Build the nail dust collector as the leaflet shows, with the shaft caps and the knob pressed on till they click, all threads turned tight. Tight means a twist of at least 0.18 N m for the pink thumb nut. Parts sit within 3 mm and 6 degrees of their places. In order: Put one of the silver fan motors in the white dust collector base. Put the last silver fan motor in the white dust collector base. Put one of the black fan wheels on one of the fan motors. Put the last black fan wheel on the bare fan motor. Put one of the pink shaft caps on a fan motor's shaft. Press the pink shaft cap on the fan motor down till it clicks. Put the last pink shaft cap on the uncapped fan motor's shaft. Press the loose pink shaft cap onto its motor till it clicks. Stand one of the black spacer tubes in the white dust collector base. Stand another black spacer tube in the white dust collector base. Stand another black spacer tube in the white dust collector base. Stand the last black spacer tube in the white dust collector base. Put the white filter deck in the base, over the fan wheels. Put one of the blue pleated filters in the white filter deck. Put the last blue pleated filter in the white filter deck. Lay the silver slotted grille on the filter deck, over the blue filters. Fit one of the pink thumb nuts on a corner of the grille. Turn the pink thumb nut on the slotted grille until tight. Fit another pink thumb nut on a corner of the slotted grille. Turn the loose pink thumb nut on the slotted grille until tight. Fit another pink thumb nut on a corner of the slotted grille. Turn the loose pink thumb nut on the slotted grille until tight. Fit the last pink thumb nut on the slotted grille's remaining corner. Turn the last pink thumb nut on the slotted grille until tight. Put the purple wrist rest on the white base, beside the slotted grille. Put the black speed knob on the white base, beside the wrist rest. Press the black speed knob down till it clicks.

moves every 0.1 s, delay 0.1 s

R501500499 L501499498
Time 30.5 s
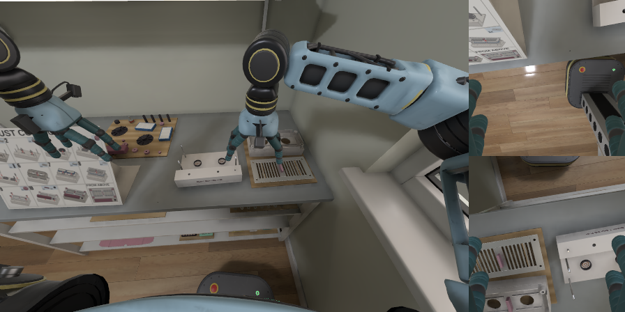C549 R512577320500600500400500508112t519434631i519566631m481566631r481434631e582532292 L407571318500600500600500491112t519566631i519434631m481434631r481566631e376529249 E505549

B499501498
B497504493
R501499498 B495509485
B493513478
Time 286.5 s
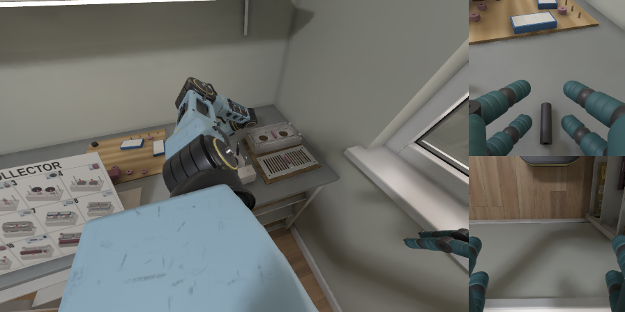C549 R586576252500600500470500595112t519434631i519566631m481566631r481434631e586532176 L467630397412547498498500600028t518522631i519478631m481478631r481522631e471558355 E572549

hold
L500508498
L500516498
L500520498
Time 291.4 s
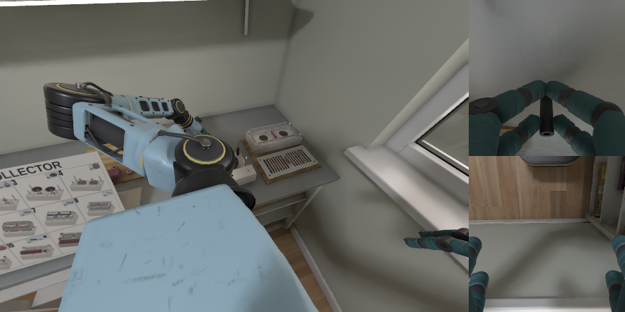C549 R586576253500600500470500595112t519434631i519566631m481566631r481434631e587532177 L463631395539589525446500584000t518505630i519493630m481487631r481513631e424544317 E572549

hold
hold
L500503499i500503499
L500506499501500500500
L500509499
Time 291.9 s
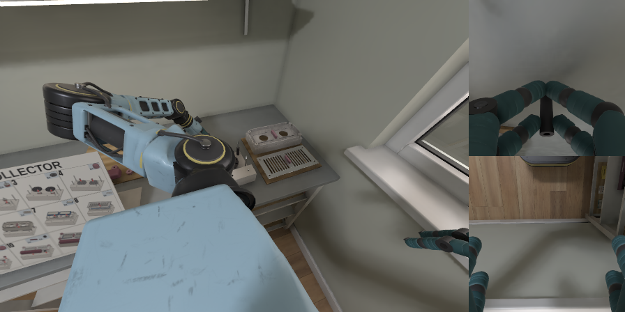C549 R586576253500600500470500595112t519434631i519566631m481566631r481434631e587532177 L463631395539589525446500584000t518505630i519492630m481487631r481513631e424544317 E572549

L499510499501500501500
L499509499501500501500
L499506499
hold
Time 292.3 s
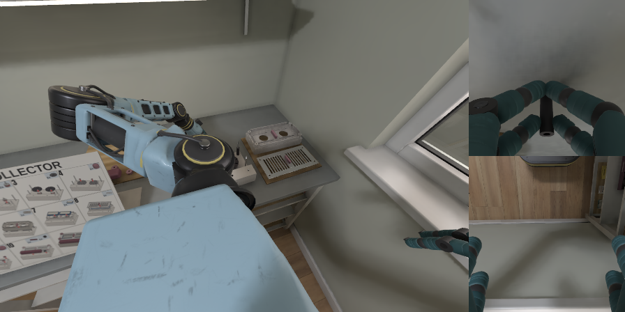C549 R586576253500600500470500595112t519434631i519566631m481566631r481434631e587532177 L463635395538589526446498584000t518505630i519492630m481487631r481513631e424546318 E572549

L500501499
hold
hold
hold
Lt500500499i500502499m500504499r500496499
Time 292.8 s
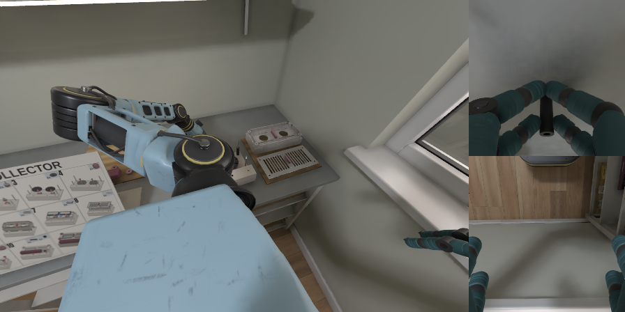C549 R586576253500600500470500595112t519434631i519566631m481566631r481434631e587532177 L463636395538589526446498584000t518505630i519492630m481487631r481513631e424546318 E572549

Lt500508500i500495500m500498499r500502499
Lt500516501i500487501m500492500r500508500
Lt500517501i500484501m500491500r500509500
Lm500492501r500508501
Li500493500r500505500
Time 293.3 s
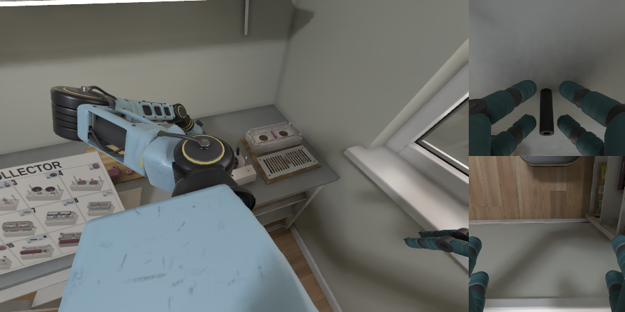C549 R586576253500600500470500595112t519434631i519566631m481566631r481434631e587532177 L463636395538589526446498584024t518521631i519481631m481481631r481519631e424546318 E572549

Lt500501500i500498500r500502500
Lm500499500
Lt500499500i500501500
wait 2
L499487498
L500475499500499501500
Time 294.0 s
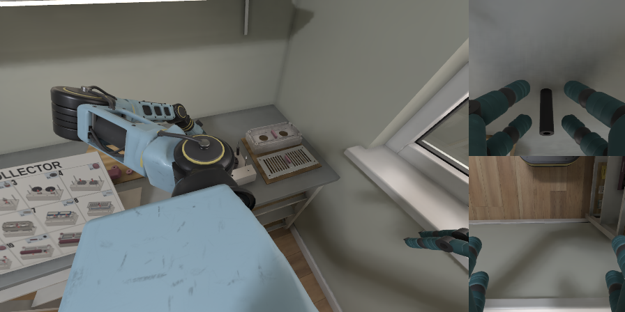C549 R586576253500600500470500595112t519434631i519566631m481566631r481434631e587532177 L463635395538589526446498584029t518523631i519477631m481478631r481522631e424546318 E572549

L501469500497498504500
L503470501494496508500
L507475504491494511500e521463522
L510481506489493514500t500499500m500501500r500499500e527465529
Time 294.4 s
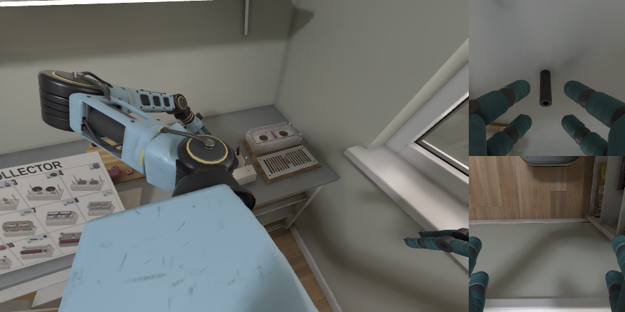C549 R586576253500600500470500595112t519434631i519566631m481566631r481434631e587532177 L464625396530592523443498582029t518523631i519477631m481478631r481522631e427536320 E572549

L514488508488492514500t500496499i500506498m500506498r500494498e531474534
L514496507488492513500t500497500i500503500m500503500r500497500
L511503505491494510500t500496499i500506498m500506498r500494498
L506508502494496507500t500501501i500499501m500499501r500501501
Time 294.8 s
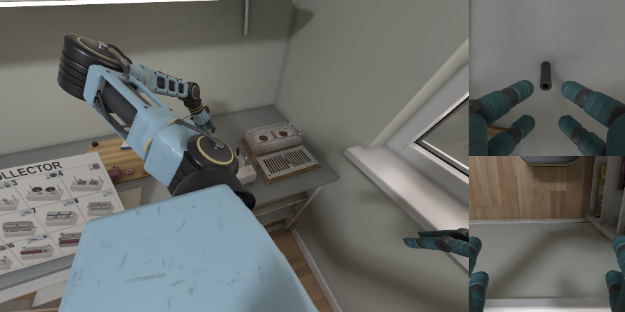C549 R586576253500600500470500595112t519434631i519566631m481566631r481434631e586532177 L467623398516598513437500578023t518520631i519481630m481481630r481519630e434530328 E572549

L502507500497498504500t500500501i500499501m500499501
Lt500501501m500498501r500502501
hold
hold
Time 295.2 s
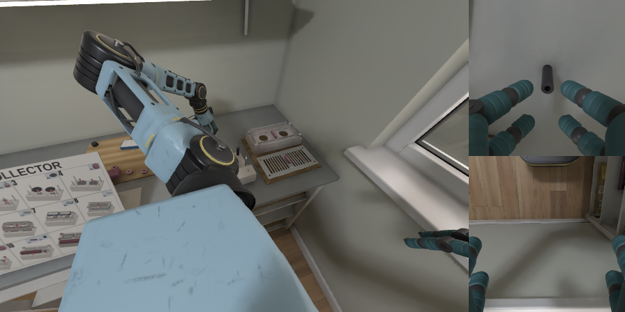C549 R586576253500600500470500595112t519434631i519566631m481566631r481434631e586532177 L468625398511599510435500576024t518520632i519480631m481480631r481519631e438530333 E572549

L502504502
L505509505
L507514506
L507516505500500500500
L504515503
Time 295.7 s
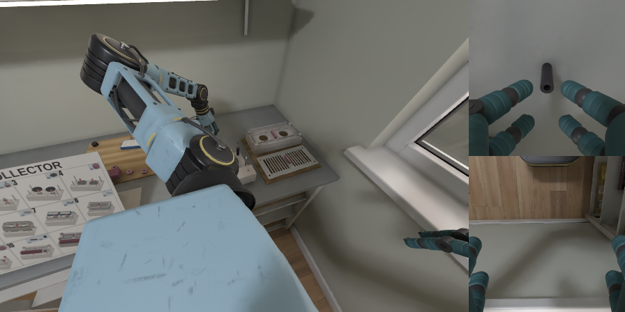C549 R586576253500600500470500595112t519434631i519566631m481566631r481434631e586532177 L470628400511599509435500576024t518520632i519480631m481480631r481519631e440531335 E572549

L502512501
L500507500
hold
hold
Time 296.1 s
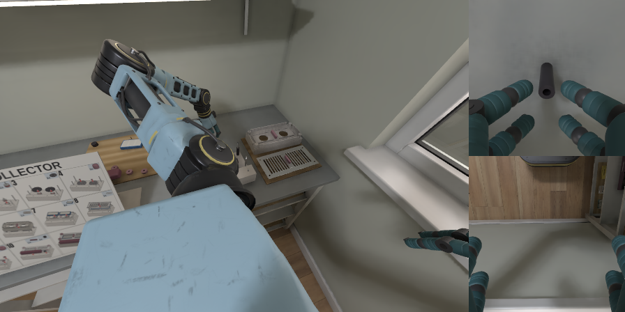C549 R586576253500600500470500595112t519434631i519566631m481566631r481434631e586532176 L471633401511599509435500576024t518520632i519480631m481480631r481519631e441534337 E572549

hold
Lt500494500i500506500m500505500r500495500
hold
Lt500494500m500505500r500495500
Lt500494500i500506500m500505500r500495500
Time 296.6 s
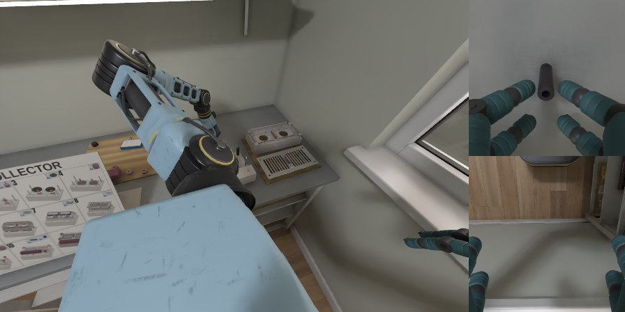C549 R586576253500600500470500595112t519434631i519566631m481566631r481434631e586532177 L471633401511599510435500576016t518516632i519483631m481483631r481517631e441534338 E572549

Lt500494500i500506500m500505500r500495500
Lt500498500i500501500m500505500r500495500
Lm500505500r500495500
Lt500500499m500505500r500495500
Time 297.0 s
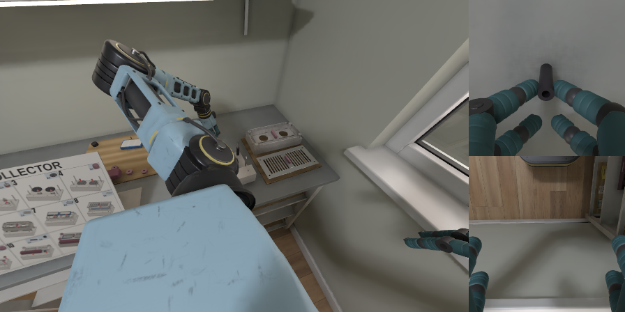C549 R586576253500600500470500595112t519434631i519566631m481566631r481434631e586532177 L471633401511599510435500576010t518512632i519486632m481488631r481511631e441534338 E572549

Lm500505500r500495500
Lt500497499i500504499m500501500r500499500
Lt500493497i500509496m500505497r500495497
Lt500490496i500514494m500510494r500490494
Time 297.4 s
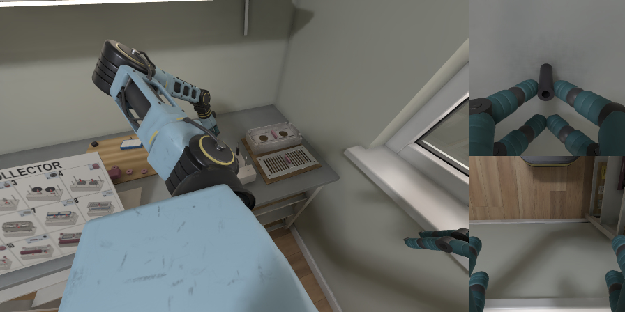C549 R586576253500600500470500595112t519434631i519566631m481566631r481434631e586532177 L471633401511599509435500576010t518512632i519486632m481492631r481507631e441534338 E572549

Lt500489495i500517492m500513493r500487493
Li500517493
hold
hold
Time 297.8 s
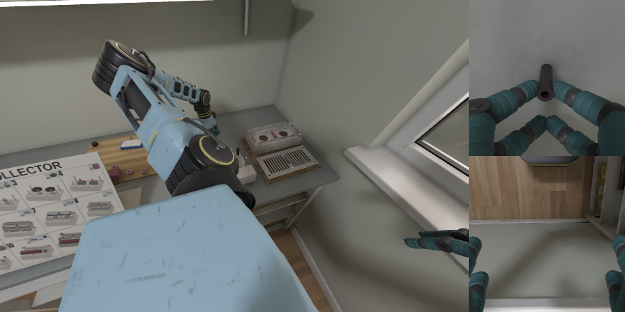C549 R586576253500600500470500595112t519434631i519566631m481566631r481434631e586532177 L471633401511599510435500576008t518510631i519487631m481494630r481506630e441534338 E572549

L500487498500499500500
L502474497500498500500
L508463491500493500500
L516459484500487500500
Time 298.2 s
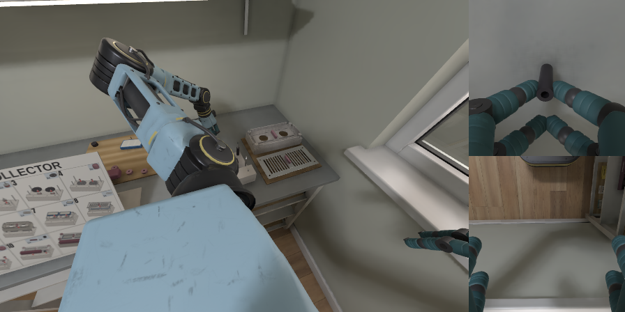C549 R586576253500600500470500595112t519434631i519566631m481566631r481434631e586532176 L471630401511599510434500576008t518510631i519487631m481494630r481506630e440532336 E572549

L524458478500482500500
L529458475499479499500e506467485
L533460473499478499500
L535462471499478499500
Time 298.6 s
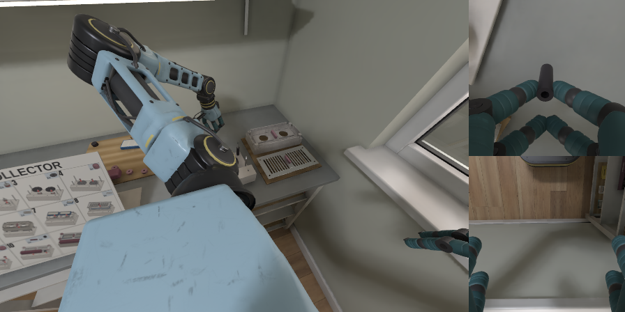C549 R586576253500600500470500595112t519434631i519566631m481566631r481434631e586532177 L478616395509599512422499563007t518510631i519487631m481494630r481506630e440523331 E572549

L537465469499477499500
L538468467499477498500e508478487
L538473464499477498500e500490490
L538477462500478499500e493503495
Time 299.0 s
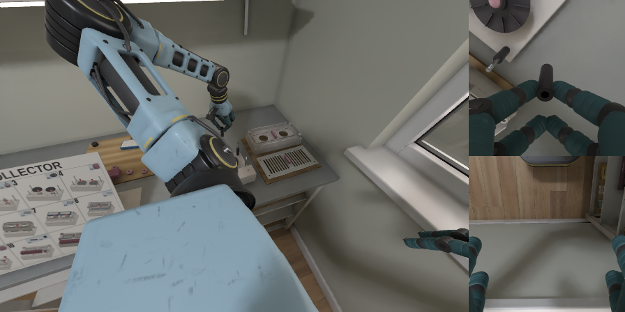C549 R586576253500600500470500595112t519434631i519566631m481566631r481434631e586532177 L491603384506599513407500538007t518510631i519487631m481494630r481506630e444512325 E572549

L538483459500478499500e489513501
L537489457500478499500e489521508
L535498456500479498500e494521513
L530506457500481498500
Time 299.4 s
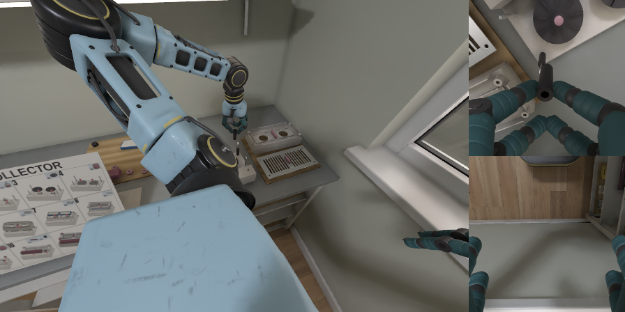C549 R586576253500600500470500595112t519434631i519566631m481566631r481434631e586532177 L502598373503599515401501517007t518510631i519487631m481494630r481506630e441515325 E572549

L522514465
L514517474
L507514485499498499500
hold
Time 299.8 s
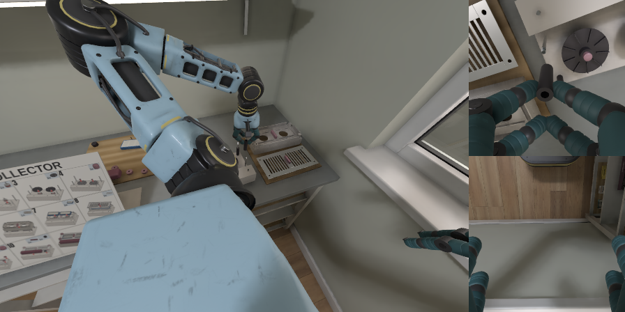C549 R586576253500600500470500595112t519434631i519566631m481566631r481434631e586532177 L510602361502599516400502500007t518510631i519487631m481494630r481506630e442518329 E572549

hold
L500500498
hold
hold
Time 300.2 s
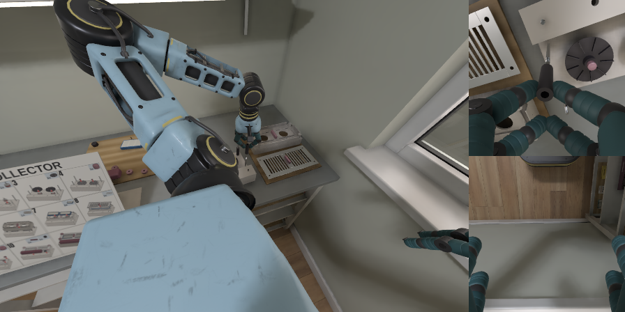C549 R586576253500600500470500595112t519434631i519566631m481566631r481434631e586532177 L511604360502599515400503500007t518510631i519487631m481494630r481506630e443518330 E572549

L499503499
L499508500
L499510500
L499510500
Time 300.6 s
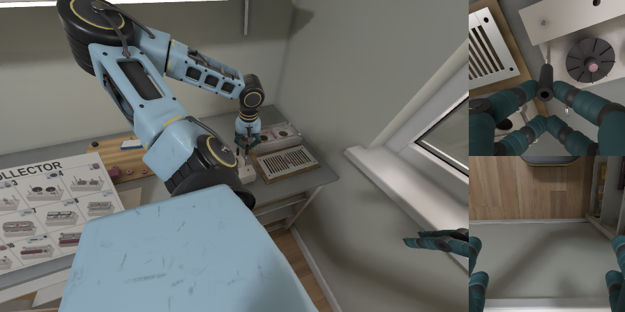C549 R586576253500600500470500595112t519434631i519566631m481566631r481434631e586532177 L511606360502599515400503500007t518510631i519487631m481494630r481506630e443518331 E572549

L499509499
L499508498
L499507498
L499506499
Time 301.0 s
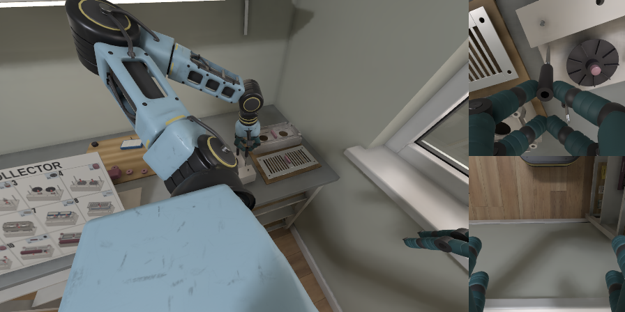C549 R586576253500600500470500595112t519434631i519566631m481566631r481434631e586532177 L511609360502599515400503500007t518510631i519487631m481494630r481506630e444519332 E572549

L499505499
hold
hold
hold
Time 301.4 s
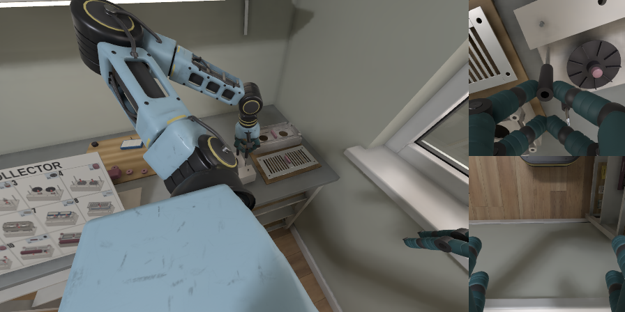C549 R586576253500600500470500595112t519434631i519566631m481566631r481434631e586532177 L511611360502599515400503500007t518510631i519487631m481494630r481506630e445519333 E572549

hold
L499505499
L499512499500500499500
L499521499
L500526499
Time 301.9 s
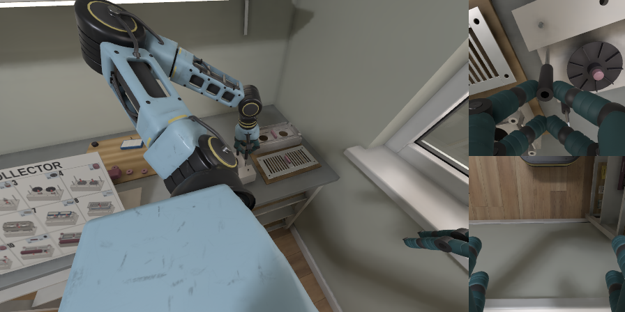C549 R586576253500600500470500595112t519434631i519566631m481566631r481434631e586532177 L511613360503599515400503500007t518510631i519487631m481494630r481506630e445519334 E572549

L499530498
L500530498
L500530498
L499527499
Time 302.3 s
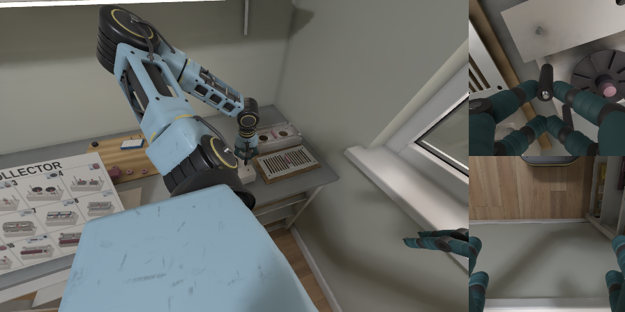C549 R586576253500600500470500595112t519434631i519566631m481566631r481434631e586532177 L511624360503599514400503500007t518510631i519487631m481494630r481506630e450523339 E572549

L499521499
L499515499
hold
hold
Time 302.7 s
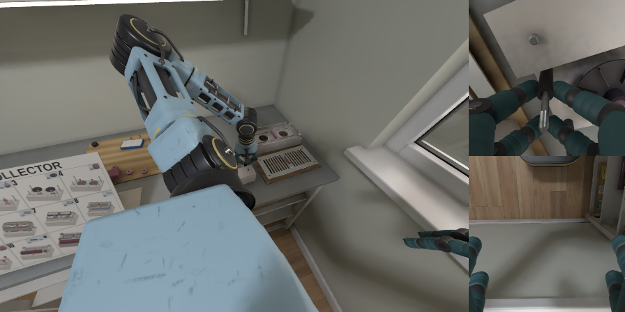C549 R586576253500600500470500595112t519434631i519566631m481566631r481434631e586532177 L511631360503599514400503500007t518510631i519487631m481494630r481506630e452526342 E572549

hold
L500500498
hold
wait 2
Lt500495498i500509496m500506497r500494497
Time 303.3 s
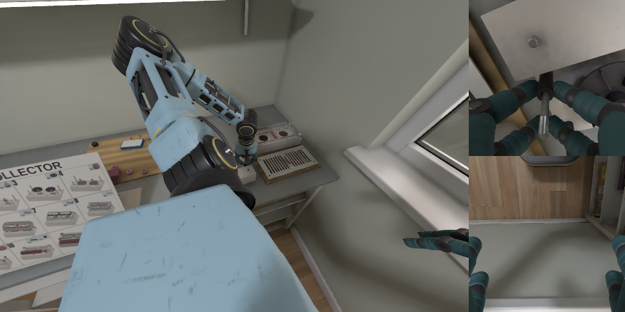C549 R586576253500600500470500595112t519434631i519566631m481566631r481434631e586532177 L511631360503599515400503500007t518511631i519487631m481494630r481506630e452526342 E572549

Lt501500500i500501500m500499500r500499500
Lt500502500i500498500m500498500r500502500
Lt500504500i500496500m500496500r500504500
Lt500507500i500493500m500491500r500510500
Lt500508500m500491501r500510501
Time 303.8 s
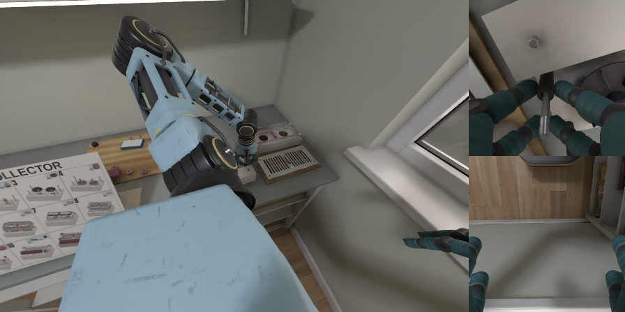C549 R586576253500600500470500595112t519434631i519566631m481566631r481434631e586532177 L511631360503599514400503500013t518514631i519484631m481491630r481508630e452526342 E572549

Lt500504500i500498500m500492501
L499499499r500505501
L499491499t500499500
L499477499
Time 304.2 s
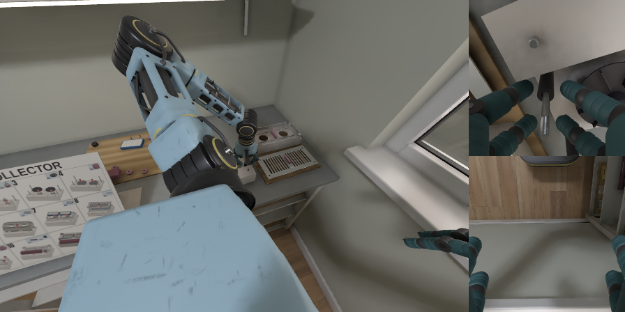C549 R586576253500600500470500595112t519434631i519566631m481566631r481434631e586532177 L511630360503599515400503500022t518519631i519481632m481483631r481517631e452526342 E572549

L500465500t500501500i500500499m500498500r500502500
L501458501t500501500r500502500
L507460508499499500500i500499500
L516466520498496501500
